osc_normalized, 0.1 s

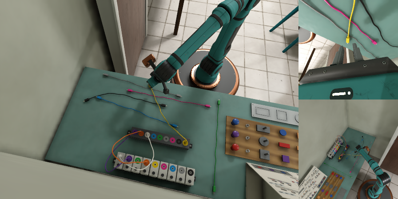R 588 -196 81, -8 -33 -94, 97 -25 0, 28. Camera 1043 87 1002, -35 -23 -91, -59 81 2

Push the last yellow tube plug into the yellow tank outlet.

[-0.009, -0.020, -0.029, -0.019, 0.006, -0.056, 0.50]
